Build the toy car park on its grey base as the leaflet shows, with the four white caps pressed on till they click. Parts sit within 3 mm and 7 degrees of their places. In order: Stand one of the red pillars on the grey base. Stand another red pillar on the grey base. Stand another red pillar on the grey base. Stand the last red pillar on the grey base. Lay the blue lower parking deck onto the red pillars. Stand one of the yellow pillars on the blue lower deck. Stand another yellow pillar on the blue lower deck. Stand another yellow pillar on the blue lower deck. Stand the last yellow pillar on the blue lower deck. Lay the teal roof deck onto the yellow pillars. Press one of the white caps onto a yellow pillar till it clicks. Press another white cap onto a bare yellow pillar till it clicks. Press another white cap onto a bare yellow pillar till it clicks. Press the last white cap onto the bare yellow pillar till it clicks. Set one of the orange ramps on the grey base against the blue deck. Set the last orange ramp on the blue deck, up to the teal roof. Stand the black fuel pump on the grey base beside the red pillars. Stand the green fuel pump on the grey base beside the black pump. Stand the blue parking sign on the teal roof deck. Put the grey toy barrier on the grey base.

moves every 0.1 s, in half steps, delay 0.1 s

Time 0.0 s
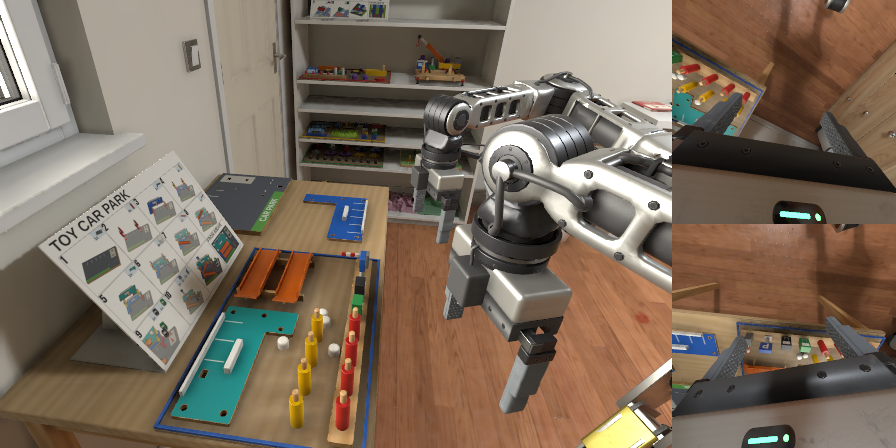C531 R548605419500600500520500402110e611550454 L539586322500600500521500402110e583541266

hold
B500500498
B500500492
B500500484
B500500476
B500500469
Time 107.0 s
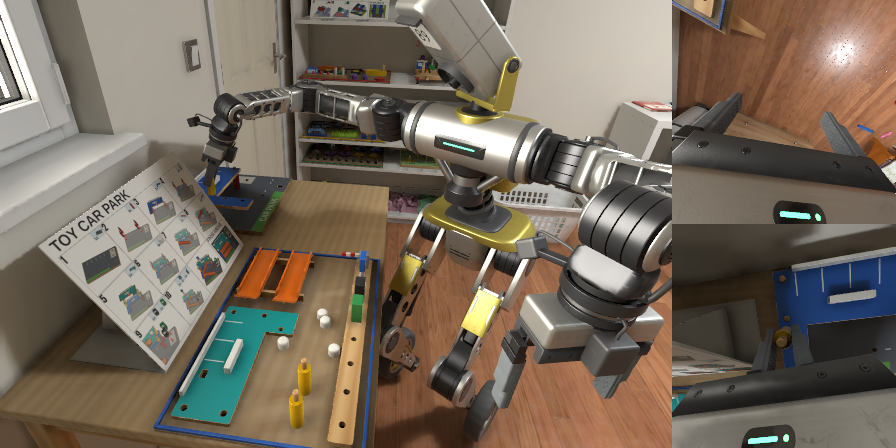C531 R410620500462592502508501600020e478576550 L561599320499600500599501512110e621560357

R419500506500508500500
R429504503501506503500e471508454
R453510499e481502471
R476514499
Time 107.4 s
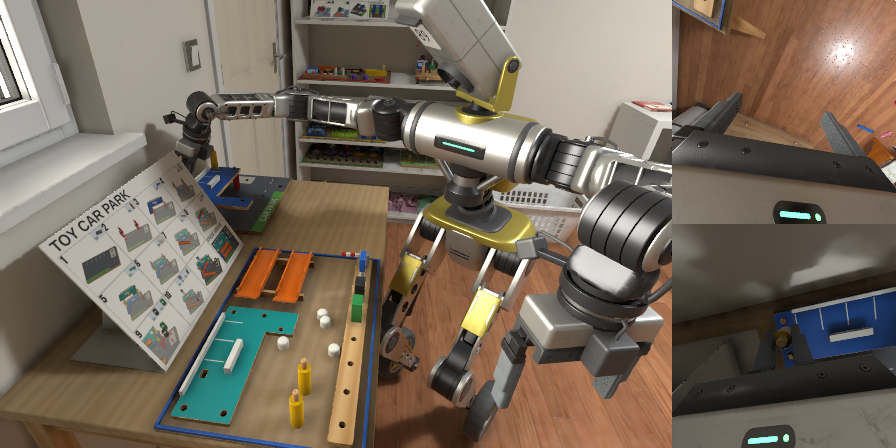C531 R394621502462593505514501599020e472578541 L561599320499600500599501512110e621559357

R490512497
hold
hold
hold
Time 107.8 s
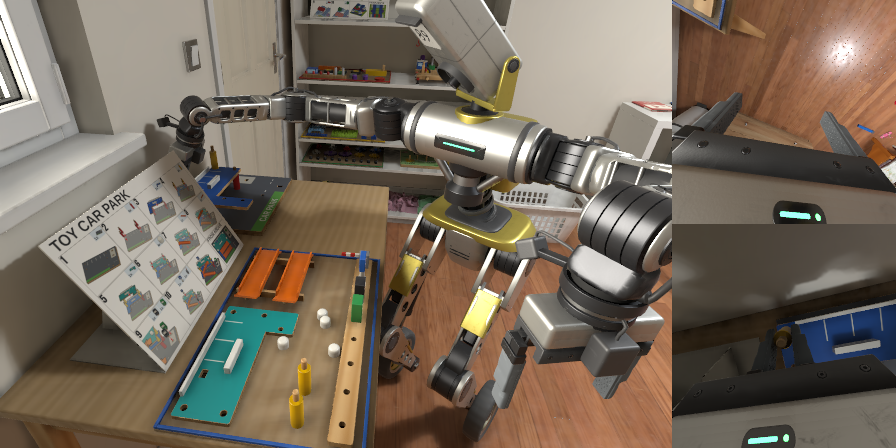C531 R392623502462592505514500599020e471579541 L561599320499600500599501512110e621560357

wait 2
R502504501
R502508501
R500510500
R500510500
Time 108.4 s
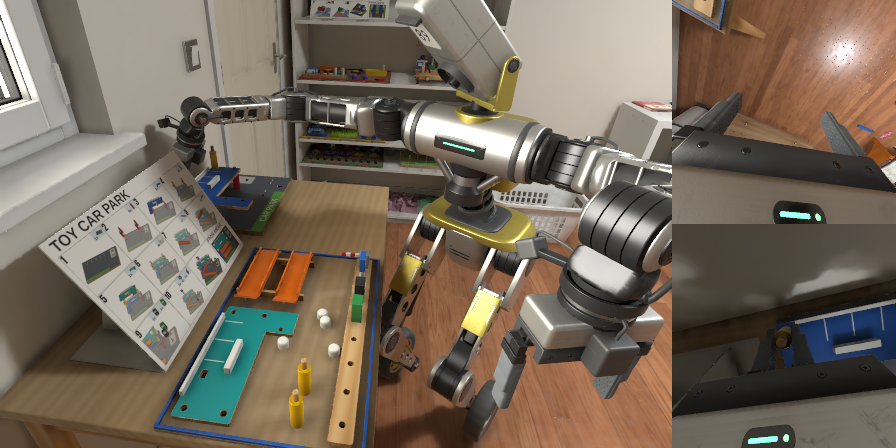C531 R392624502462592505514500599020e471579541 L561599320499600500599501512110e621560357

R501510498
R500510500
R500510500
R500508500
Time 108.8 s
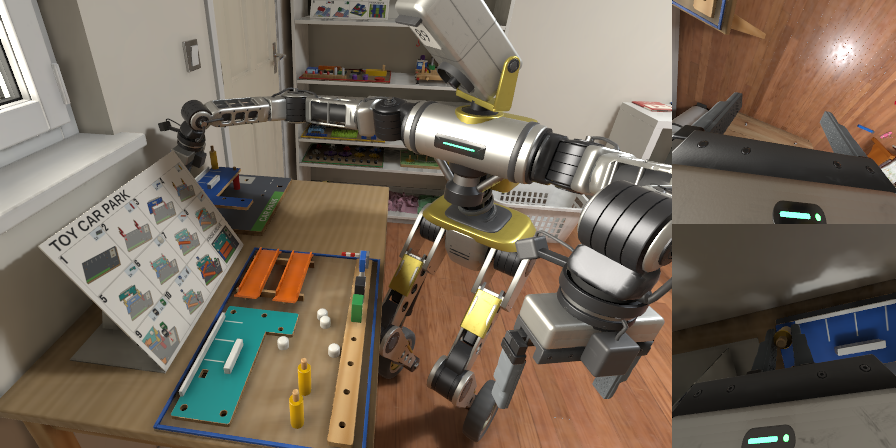C531 R392626502462592505514500599020e472579541 L561599320499600500599501512110e621560357

R500508500
R500508500
R500506500
hold
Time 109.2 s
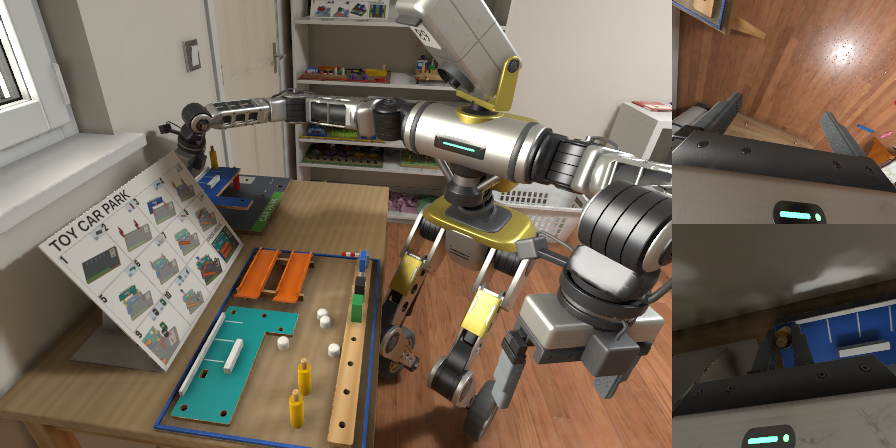C531 R392627502462592505514500599020e472579541 L561599320499600500599501512110e621560357

hold
R500500500
hold
hold
hold
R500500500500500500512
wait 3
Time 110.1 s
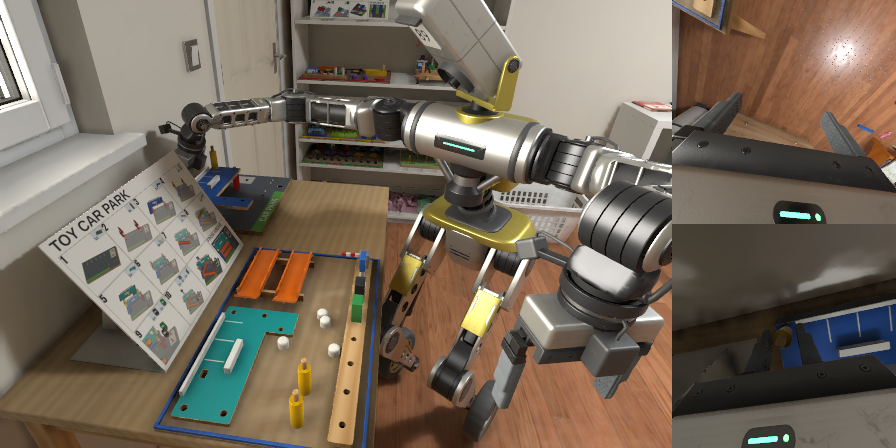C531 R392627502462592505514500599032e472579541 L561599320499600500599501512110e621560357

R500494500
R500478500
R507462499
R520452496500498500500
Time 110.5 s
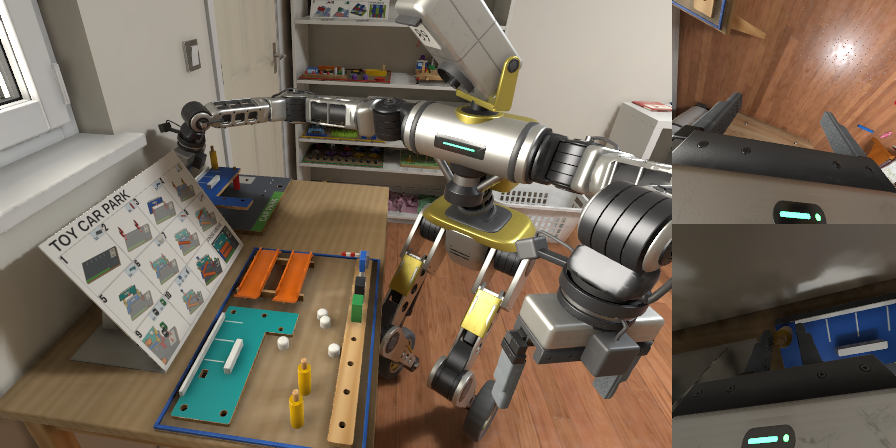C531 R392624502462592505514500599032e472579541 L561599320499600500599501512110e621560357

R537454494500496500500
R559466489500494500500
R576480486500492500500
R586496480500488500500
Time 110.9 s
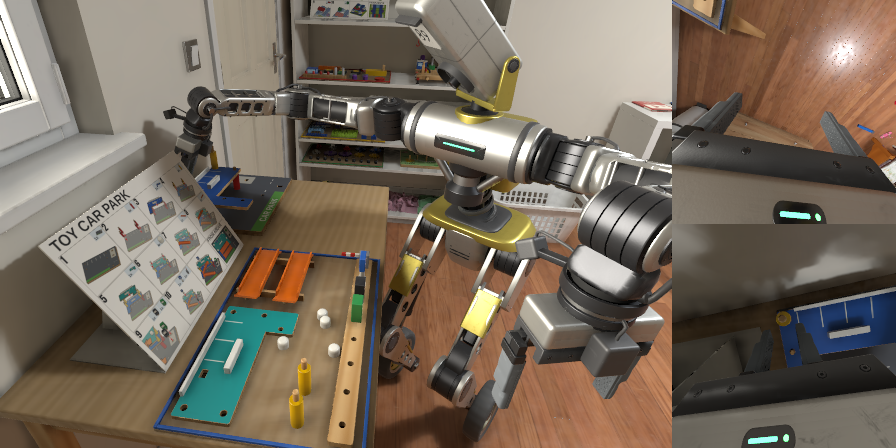C531 R402616500461592504511500599032e476577548 L561599320499600500599501512110e621560357

R588506468498484499500
R586510449499480497500
R585514428501476498500
R584516408501474498500
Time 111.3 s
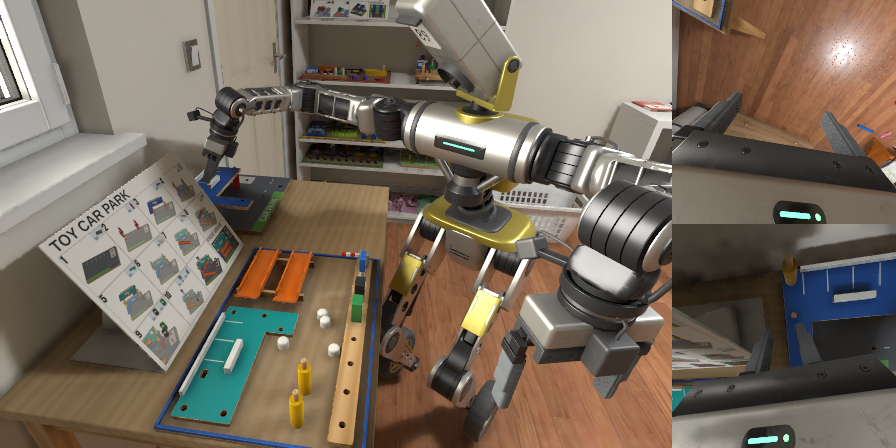C531 R420616491461592499498501600032e479575552 L561599320499600500599501512110e621560357

R583516396501472498500
R579516387499470497500
R573514384498470499505
R570514381500470500500e459518417
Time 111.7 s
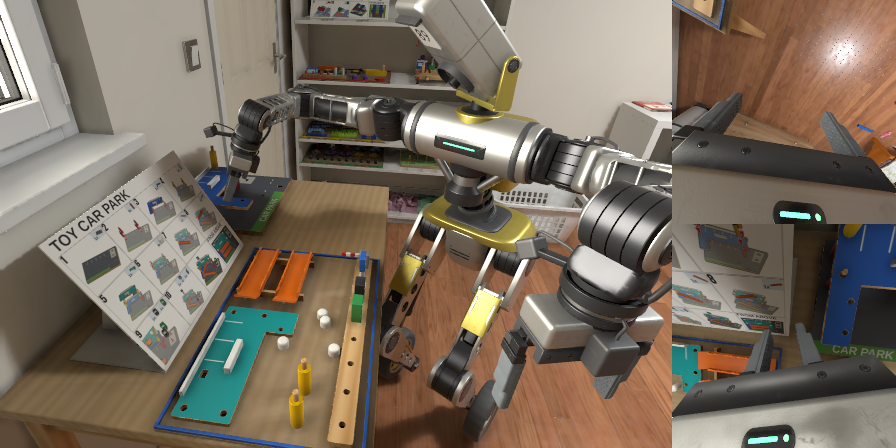C531 R438620465463592490474500597037e471579541 L561599320500600500599500512110e621560357

R569514380500470500500e462516410
R565514378500472500500e468520399
R564516380501472498500e475522394
R562516379501470498500e484518389
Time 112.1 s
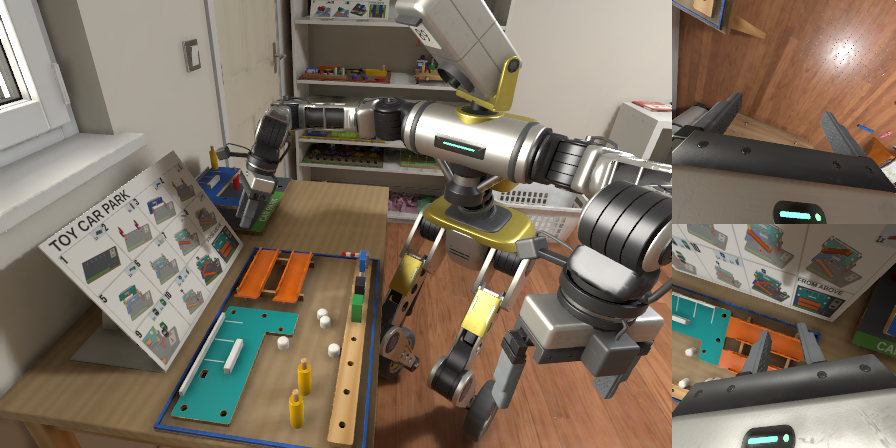C531 R452623439466593483455500589037e464583519 L561599320499600500599501512110e621559357

R562514376500470500500e493518389
R562514376498472499500e502516387
R562516376498472499500e511510387
R561514378500470500500
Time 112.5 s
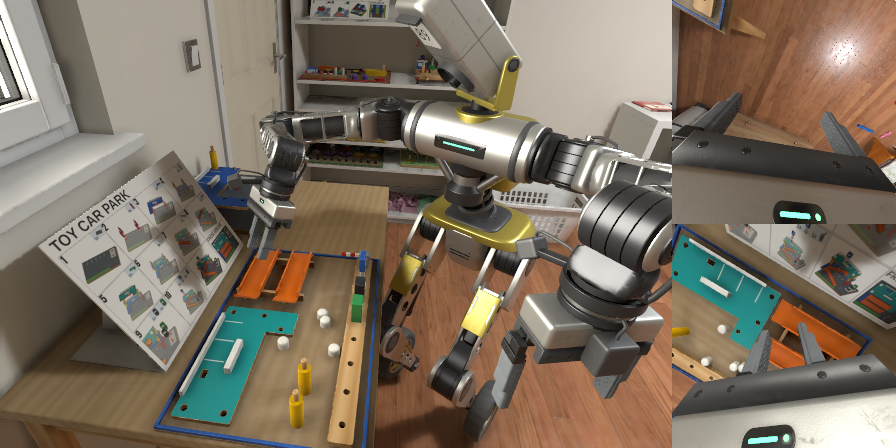C531 R463626415471593477439500579037e463587494 L561599320500600500599500512110e621560357

R561512378500470500500
R562514376498470499500
R561514378497472501500
R558514379499476502500
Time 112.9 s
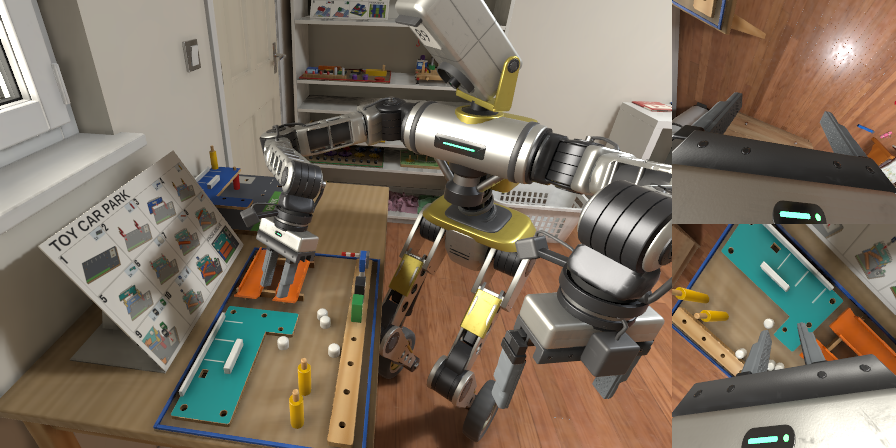C531 R477630386477593471421500562037e471588471 L561599320499600500599501512110e621560357

R554512386500480500500
R546510402498486499500
R536508424
R524506447497498501500
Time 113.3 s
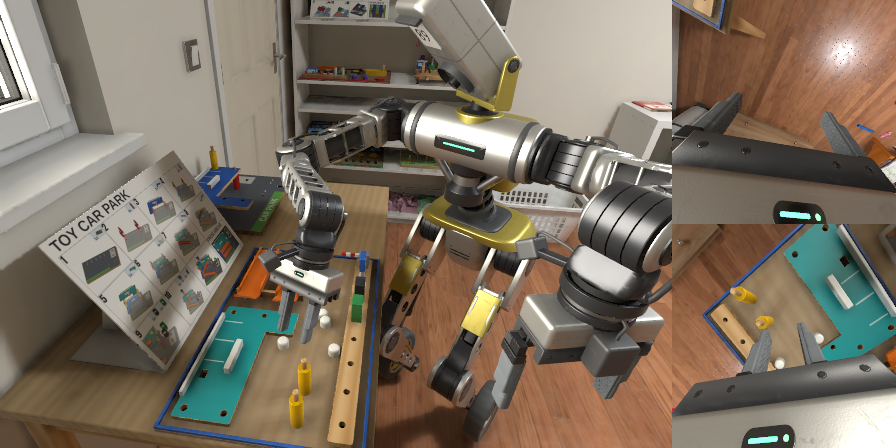C531 R487632364480593469415500553037e484587452 L561599320499600500599501512110e621560357

R513504469
R504502487
R500500496
hold
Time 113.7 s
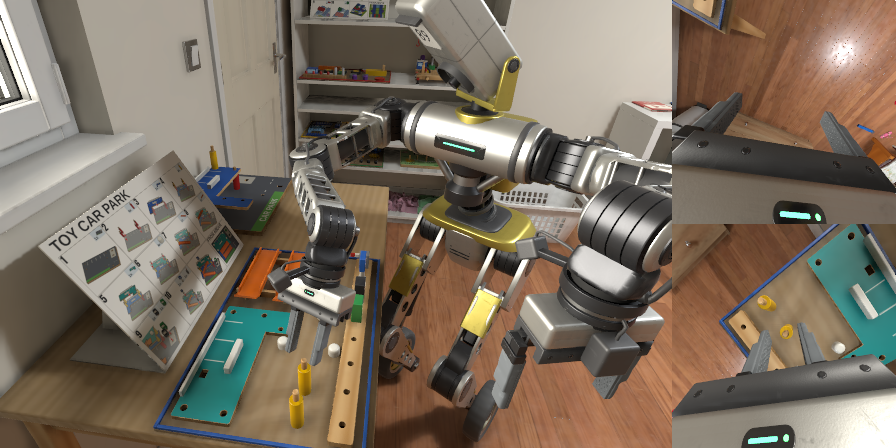C531 R488632360480593468415500553037e488586449 L561599320499600500599501512110e621560357

hold
R500510500
R500520500
R499534502
R499544502
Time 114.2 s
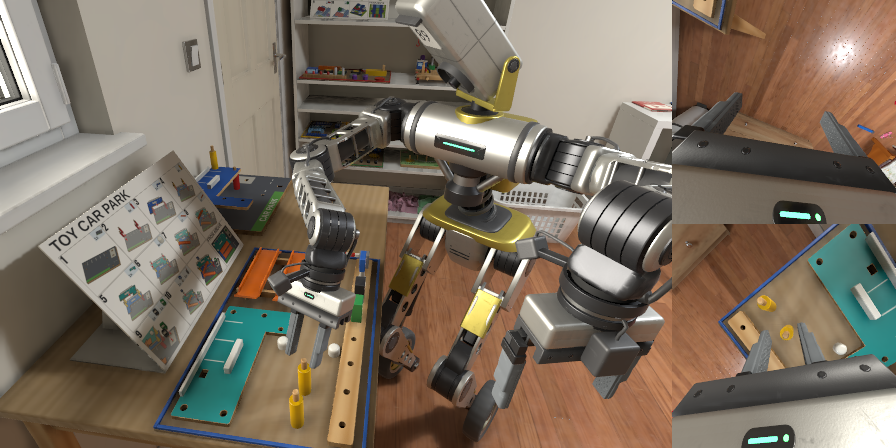C531 R489635360480593468415500553037e488588449 L561599320499600500599501512110e621560357

R497548501
R498544499
R501534498
R502524501
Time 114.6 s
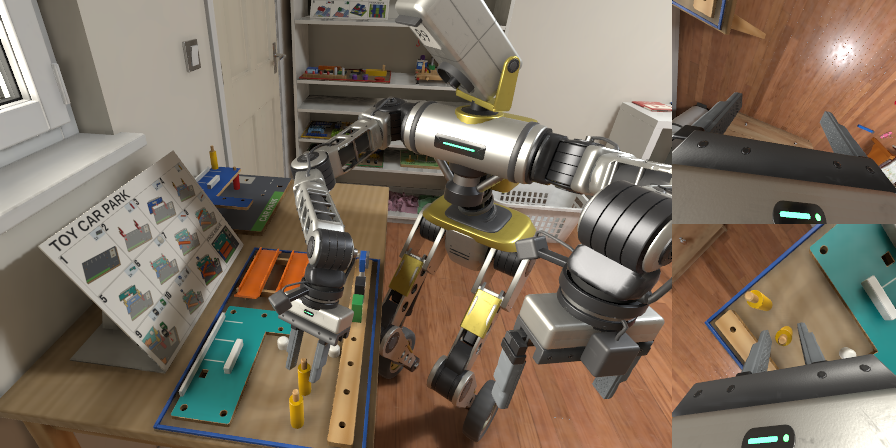C531 R488645360480593468415500553037e489593449 L561599320499600500599501512110e621560357

R500512500
hold
hold
R500498500501498498462
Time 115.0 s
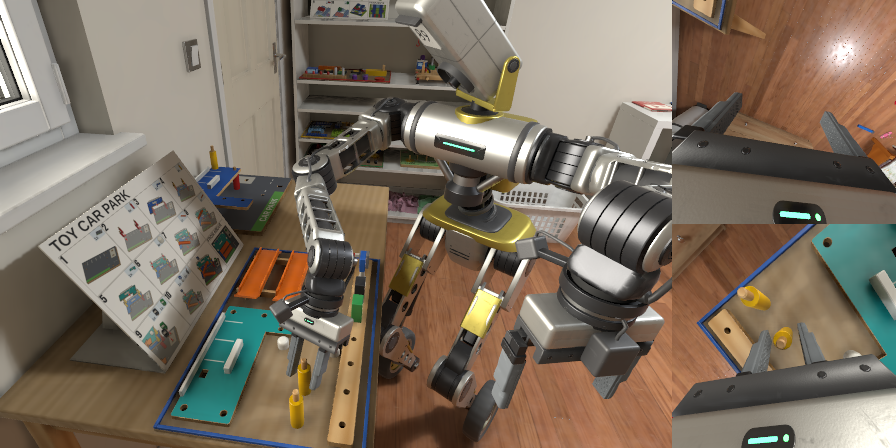C531 R488647360480593468415500553037e489593449 L561599320499600500599501512110e621560357

hold
R500500500500500500500
hold
hold
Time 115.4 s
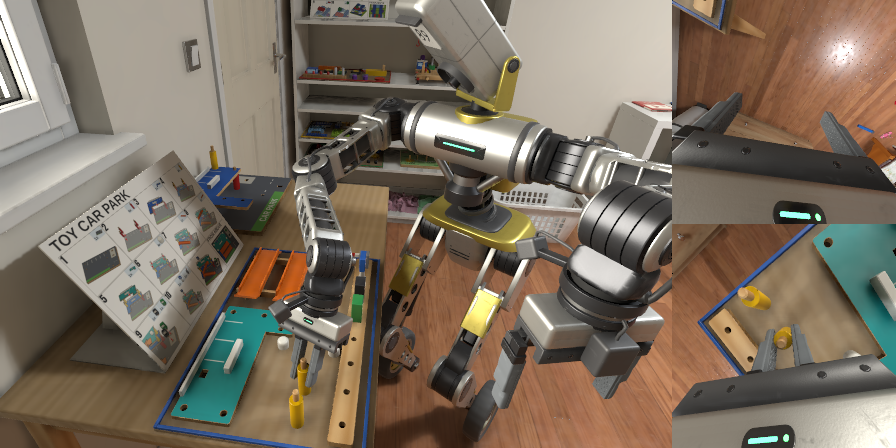C531 R488647360480593468415500553020e489593449 L561599320499600500599501512110e621560357

hold
R498488504
R495476511
R485468530
R477468551500502500500
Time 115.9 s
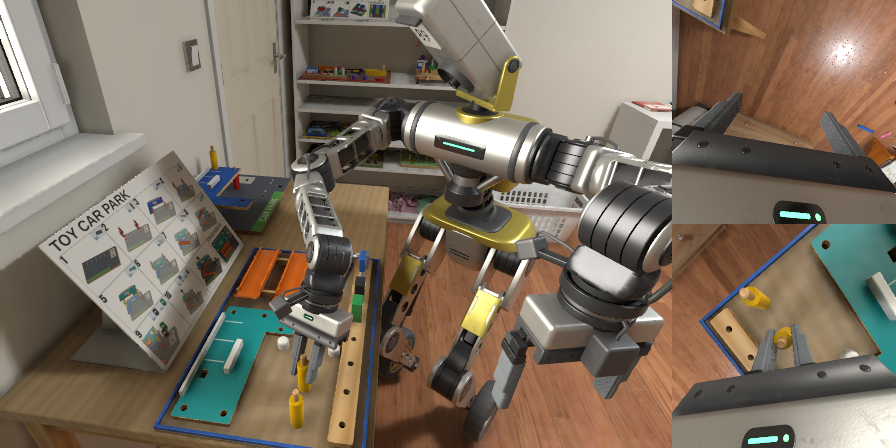C531 R488644362480593468415500553020e486592452 L561599320499600500599501512110e621560357

R465466574501506498500
R458464593501508498500
R451464607500512500500
R447466615500514500500
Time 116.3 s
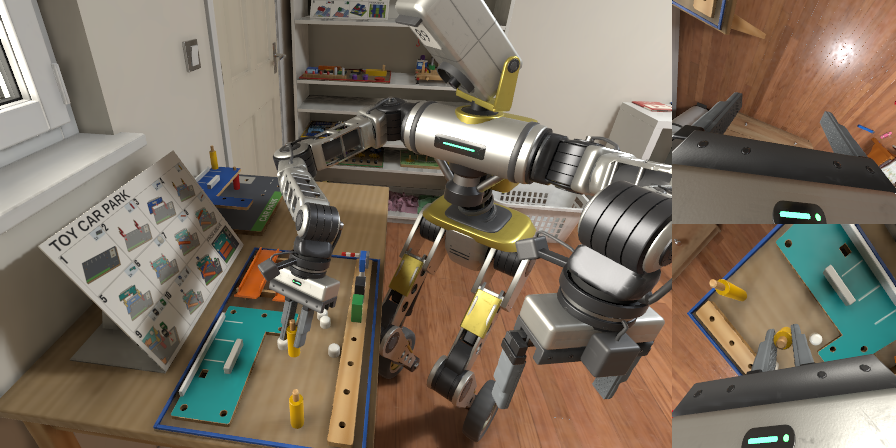C531 R479635382478592469418501558020e472590469 L561599320499600500599501512110e621560357

R447466616501516498500
R447466616503518499500
R447466616503518499500
R446466614502516501500
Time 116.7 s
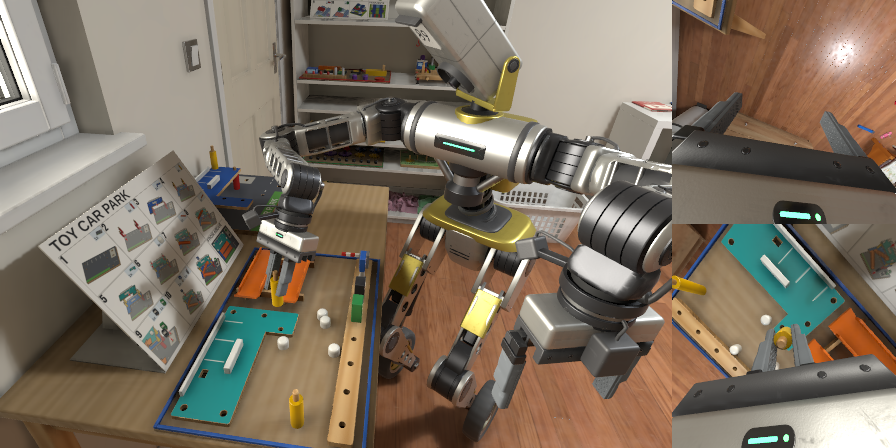C531 R470629404475593471425501566020e464587492 L561599320499600500599501512110e621560357

R443468615500516500500
R443468615501516498500
R440470615501516498500
R439472613502516501500
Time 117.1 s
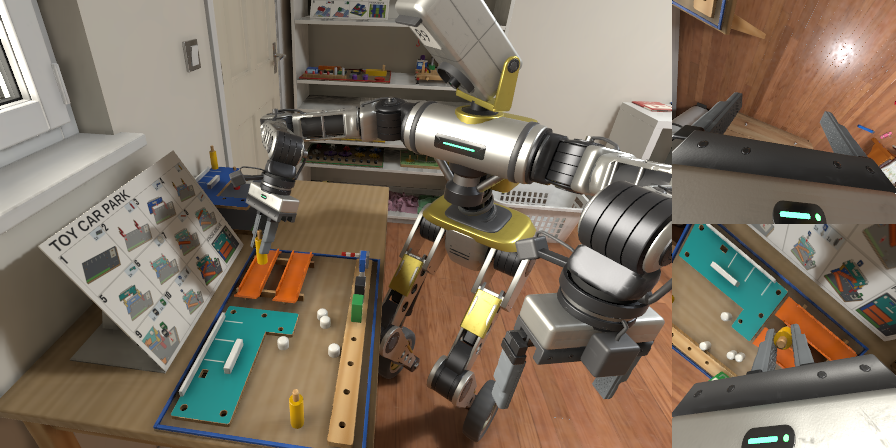C531 R459622428473593474433501574020e463584516 L561599320499600500599501512110e621560357

R438474612502518501500
R436474611500518500500
R431478611500516500500
R428482609500516500500
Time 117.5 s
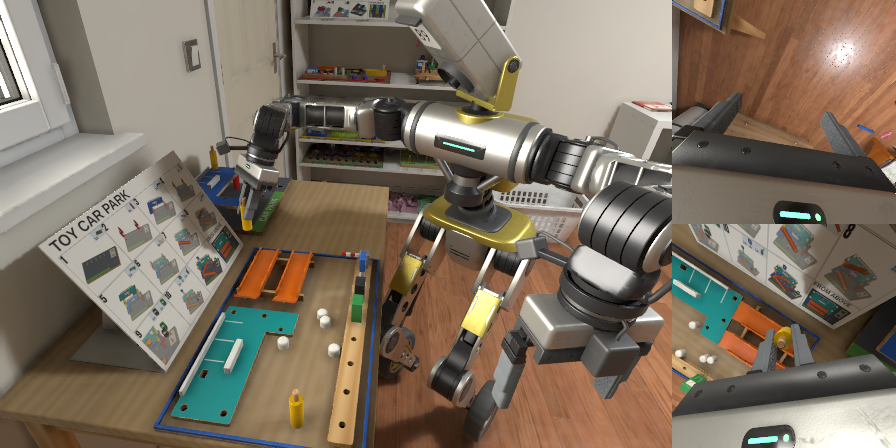C531 R446616453469593478443501582020e470579538 L561599320499600500599501512110e621560357

R423486605500516500500
R418490602502516501500
R413494598502516501500
R413500595500516500500
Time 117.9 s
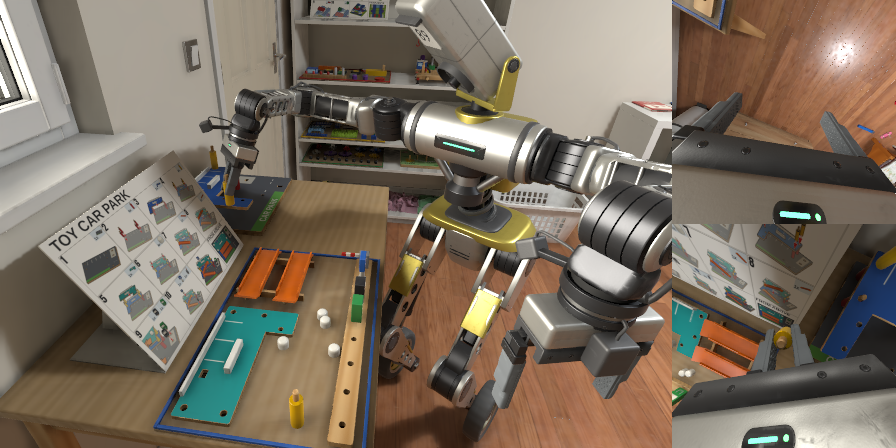C531 R427613478467593482454501589020e478576551 L561599320499600500599501512110e621560357

R416508588500514500500
R425516579502510501500
R441526560502506501500
R458534544
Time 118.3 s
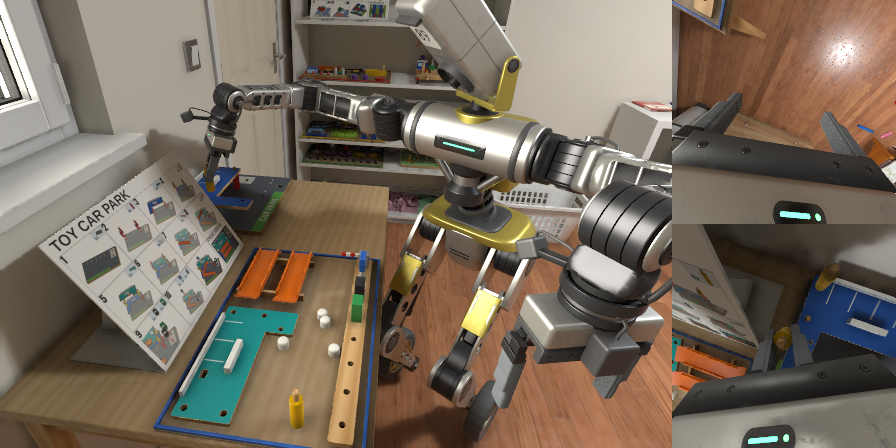C531 R413616494466593485461501592020e481574554 L561599320499600500599501512110e621560357

R477534524499502502500
R490530511
R498518504
R500506500
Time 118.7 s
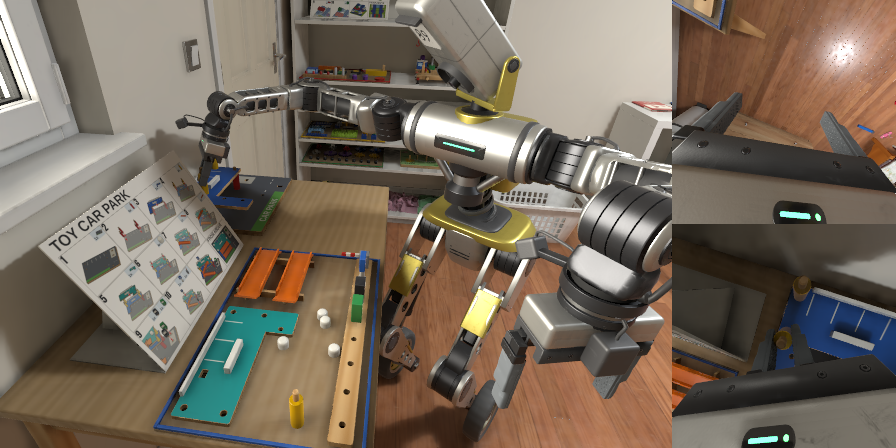C531 R409622499465593485462501592020e482574555 L561599320499600500599501512110e621560357

hold
hold
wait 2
R500504500
R500508500
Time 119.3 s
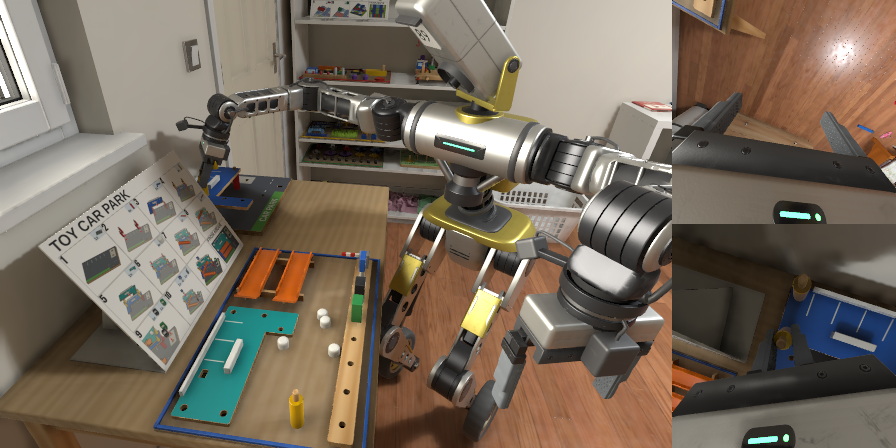C531 R409623498465592485462501592020e482574555 L561599320499600500599501512110e621560357

R500510500
R500510500
R500510500
R500508500
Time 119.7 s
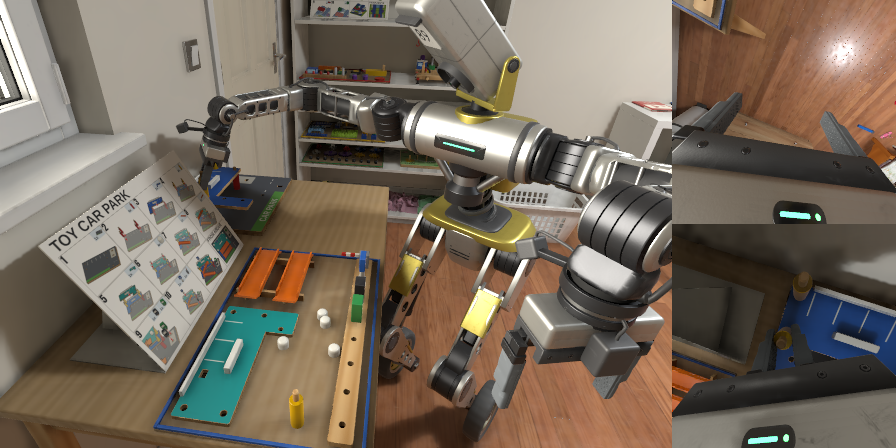C531 R409625498465593485462501592020e482574555 L561599320499600500599501512110e621560357

R500508500
R500508500
R500510500
R500508500
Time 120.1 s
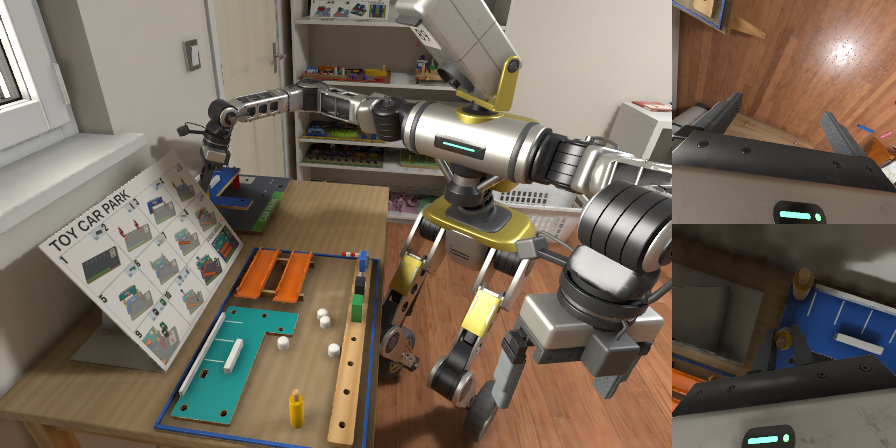C531 R409627498465592485462501592020e482574555 L561599320499600500599501512110e621560357

R500506500
hold
hold
R500504500500500500512
hold
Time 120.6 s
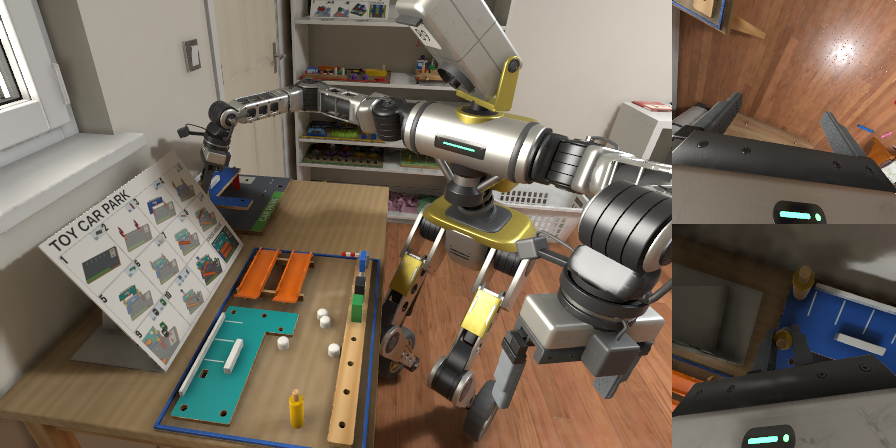C531 R409627498465592485462501592020e482574555 L561599320499600500599501512110e621560357

hold
hold
R500490500
R500472500
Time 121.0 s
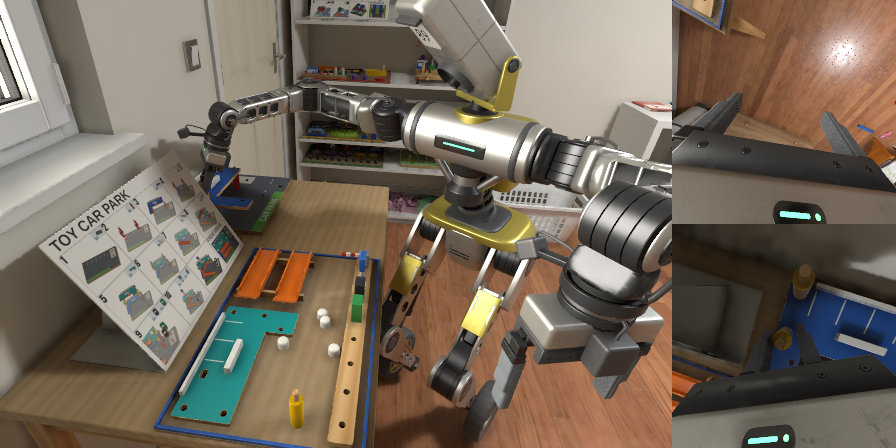C531 R409628498465592485462501592032e482574555 L561599320499600500599501512110e621560357

R501450498
R503430495500498500500
R507420486500496500500
R512416475499494502500
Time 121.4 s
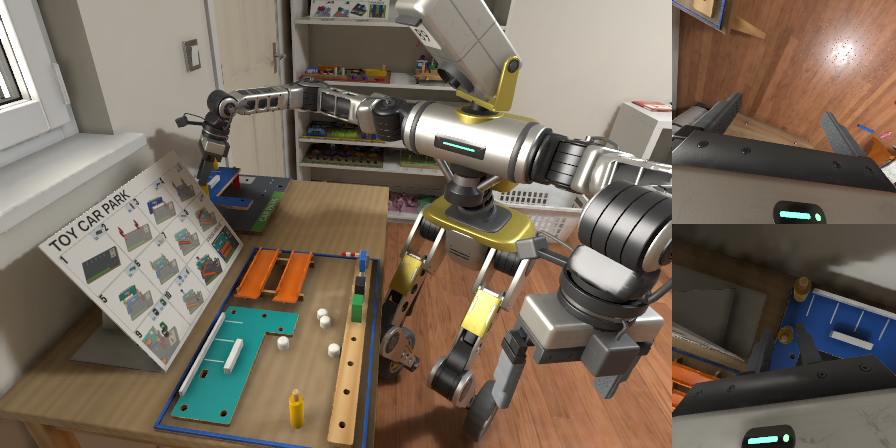C531 R409616498465592485461501592032e481574554 L561599320499600500599501512110e621560357

R520426461499492502500
R528442449499490502500
R535464435498488504500
R539484421498486504500
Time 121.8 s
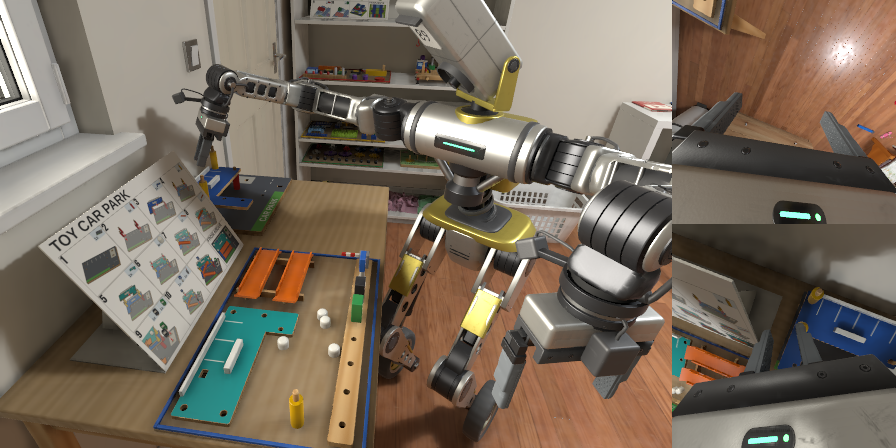C531 R415601486464591481454501589032e477575550 L561599320499600500599501512110e621560357

R546502407498484504500e478504469
R554518395497482505500e478502464 Le502496501
R560526389496480504500
R561526387496480504500
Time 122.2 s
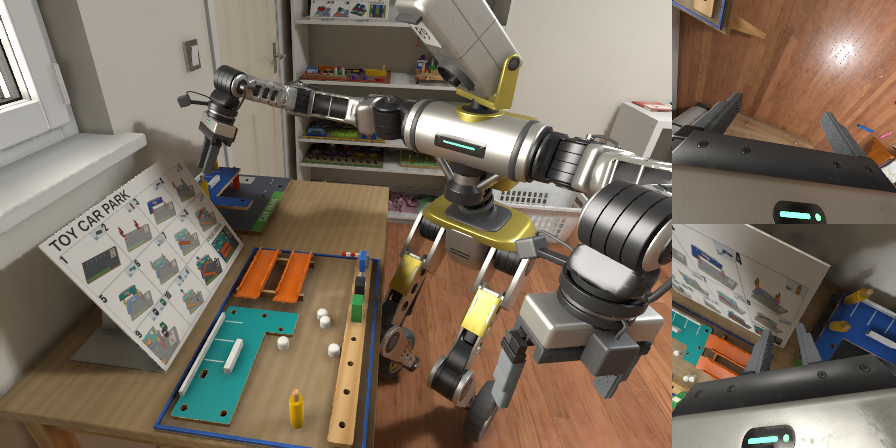C531 R424603468464590476444500583032e472576542 L561599320499600500599500512110e621559357

R559528386496480504505
R561530387496478504500
R562528385496478504500e475510429
R562526385496480504500e477510420
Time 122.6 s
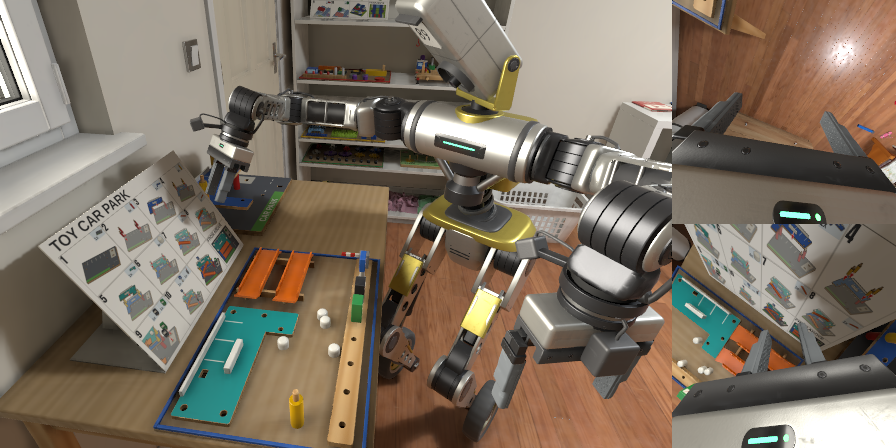C531 R436609443465588468432500574037e466580528 L561599320499600500599501512110e621559357

R560524385494480504500
R562528385494480504500
R561528387496480504500
R561526387496480504500
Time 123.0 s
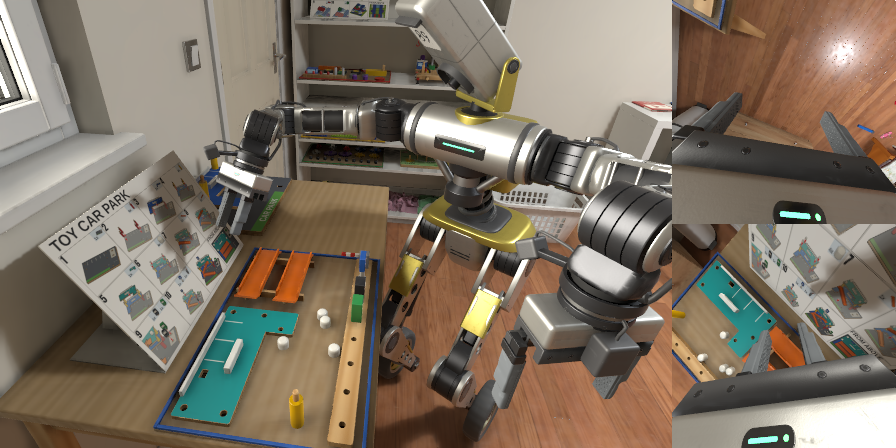C531 R448614418468586460422500563037e462584508 L561599320499600500599501512110e621559357

R562526385494478504500
R563528386494478504500
R561528387494480504500
R561526387494480504500
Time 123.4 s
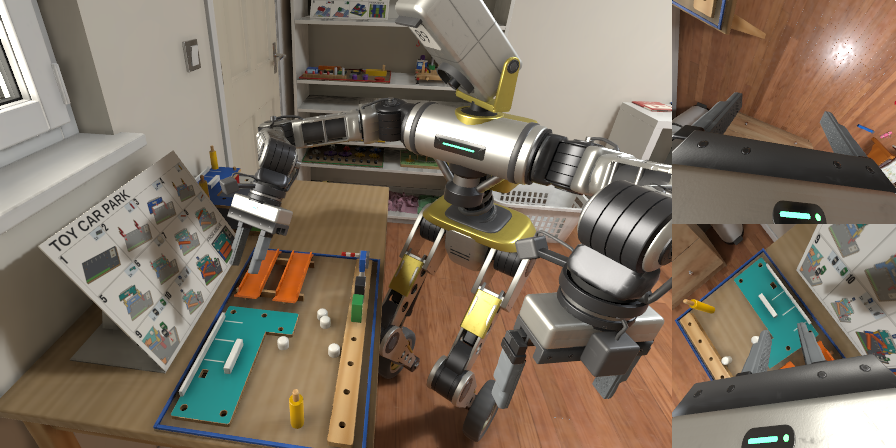C531 R463621390473583451413500548037e465588487 L561599320499600500599501512110e621559357

R562526385492480503500
R562526385492480503500
R560528389494482504500
R559526391495484502500
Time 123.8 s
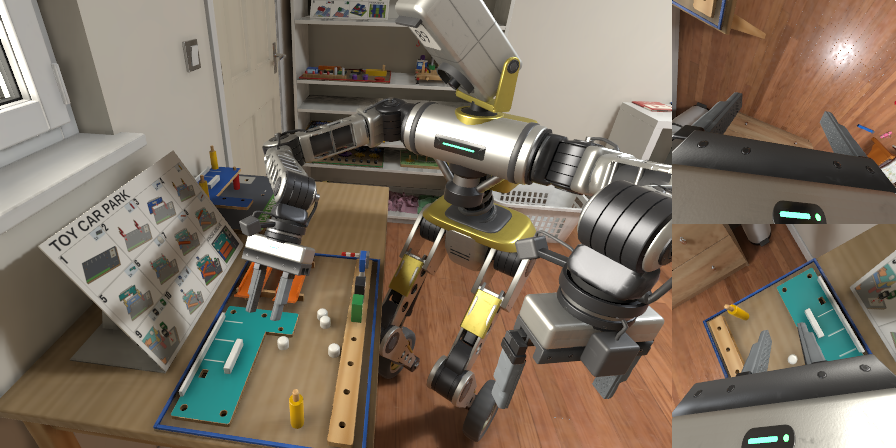C531 R474626369478581445407500537037e474591467 L561599320500600500599500512110e621560357

R553522402496488500500
R545520418497492501500
R531514437
R520510456
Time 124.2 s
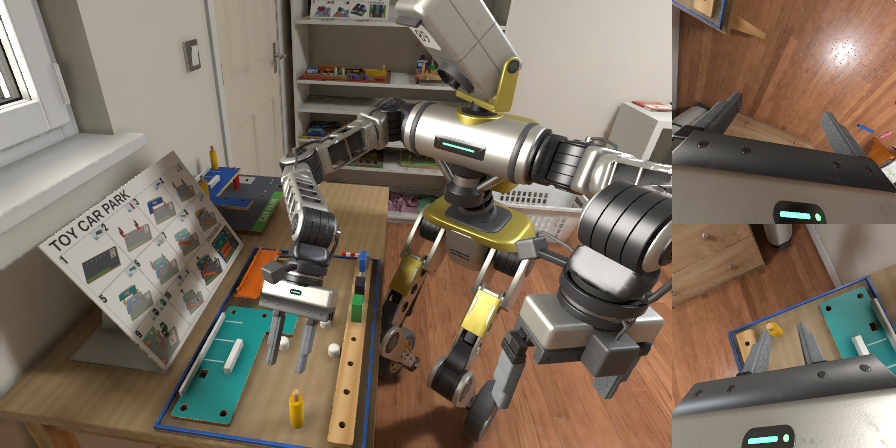C531 R485631349482579442404500529037e487592451 L561599320499600500599501512110e621560357

R511506474
hold
hold
hold
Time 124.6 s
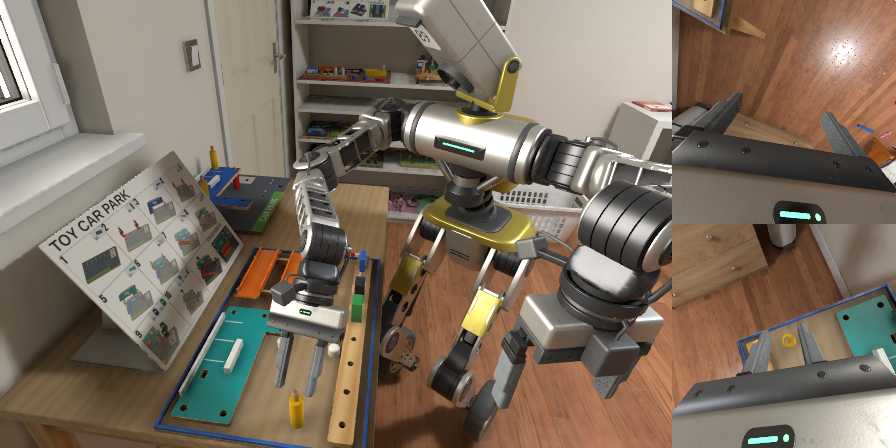C531 R487632344482579442404500529037e490591448 L561599320499600500599501512110e621560357

hold
R500510500
R500520500
R500534500
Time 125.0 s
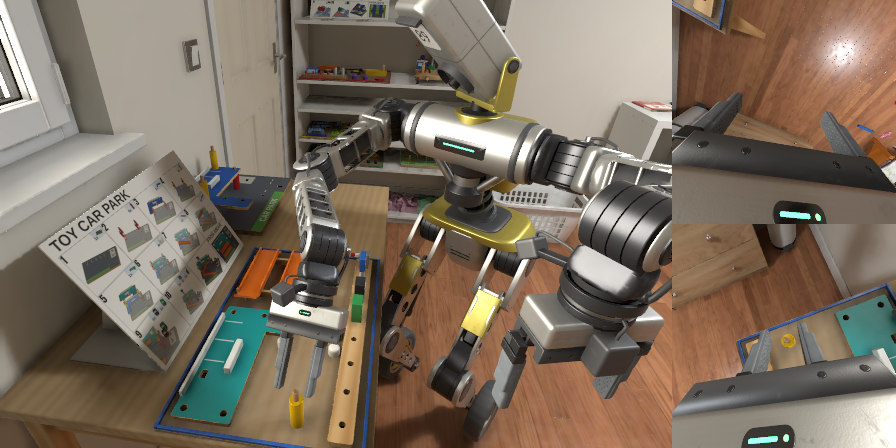C531 R486634344482579442404500529037e490592448 L561599320499600500599501512110e621560357

R499542502
R499546502
R500546500
R501534498
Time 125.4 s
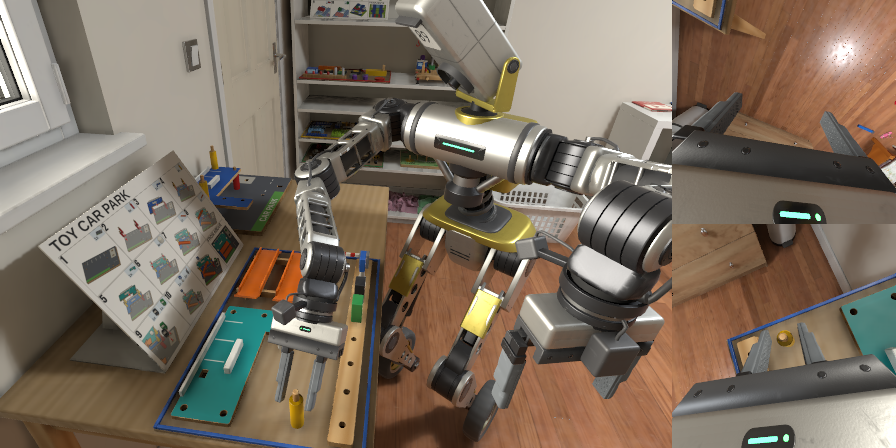C531 R486643344482579442404500530037e492596448 L561599320499600500599501512110e621560357

R500524500
hold
R500504500
hold
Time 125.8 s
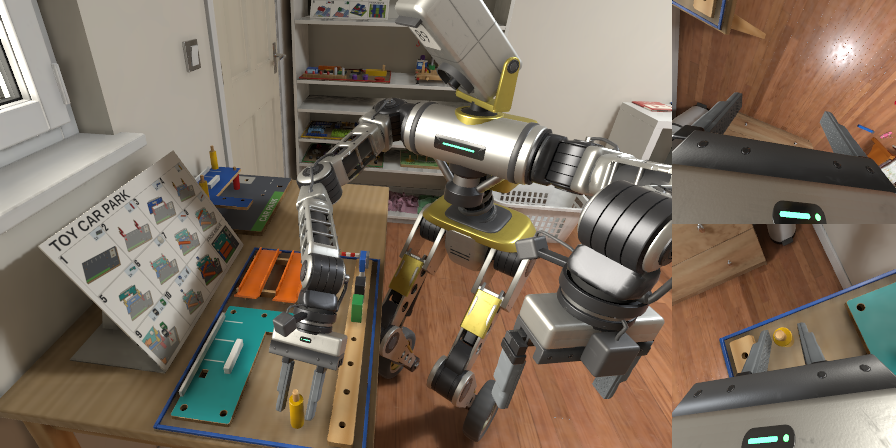C531 R486646344482579442404500529037e492598448 L561599320499600500599501512110e621560357

R500500500498500499462
hold
hold
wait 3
R498488504
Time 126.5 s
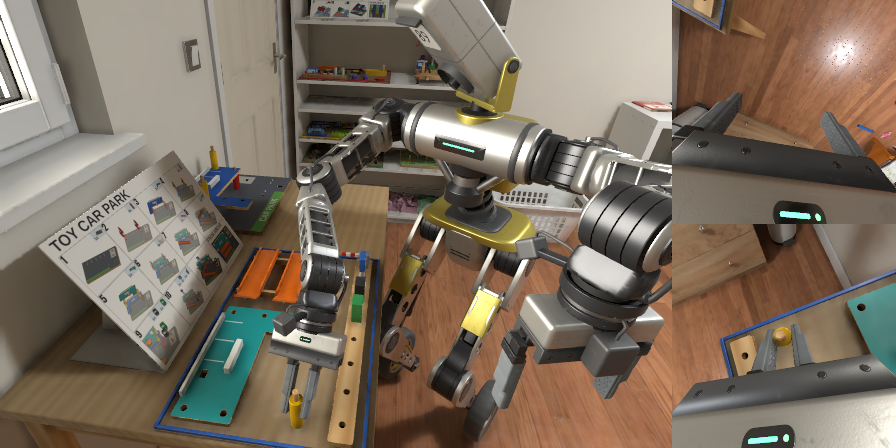C531 R486646344482579441404500529020e492598449 L561599320499600500599501512110e621560357

R496474513
R488468534
R478470558500502500500
R467470584500506500500
